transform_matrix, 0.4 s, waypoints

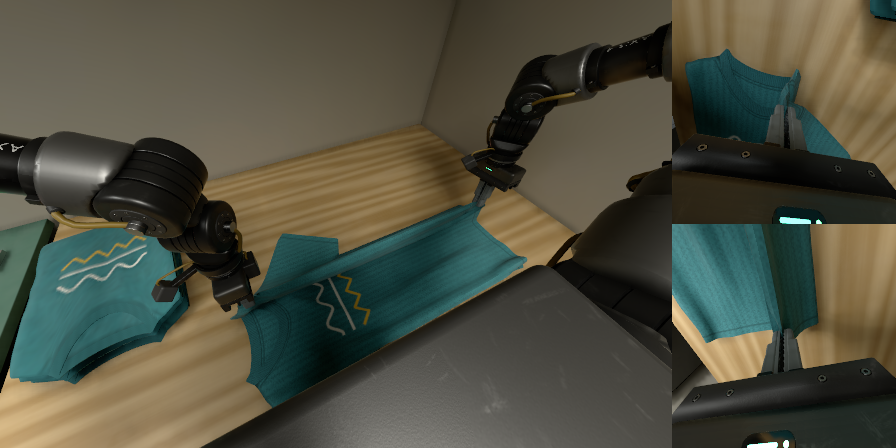R 365 -577 881, -11 0 -99, 99 2 -11, 3. L 354 52 880, -10 0 -99, 99 3 -10, 3. Base. Head -25 51. Camera 119 -32 1333, 57 -27 -77, -42 -91 0
right matrix: -0.021 0.994 -0.108 0.365 1.000 0.021 0.000 -0.577 0.003 -0.108 -0.994 0.881; gripper: 0.003
left matrix: -0.025 0.994 -0.104 0.354 1.000 0.025 0.000 0.052 0.002 -0.104 -0.995 0.880; gripper: 0.003
base: 0.000 0.000 0.000
head: -0.434 0.885

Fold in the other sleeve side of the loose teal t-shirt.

right matrix: -0.021 0.985 -0.172 0.333 1.000 0.021 -0.002 -0.578 0.002 -0.172 -0.985 0.912; gripper: 0.000
left matrix: -0.024 0.986 -0.164 0.322 1.000 0.023 -0.008 0.051 -0.004 -0.164 -0.986 0.912; gripper: 0.000
